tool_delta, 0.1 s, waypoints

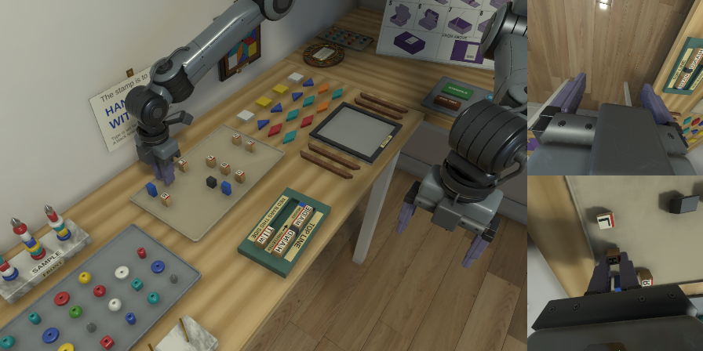R -247 691 682, 0 100 0, 81 0 -58, 19. L 266 509 361, 0 100 0, -80 0 60, 94. Base. Camera 725, 0 71 70, 100 1 0

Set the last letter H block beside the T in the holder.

R499501490500500499492 L501501500 B499500500
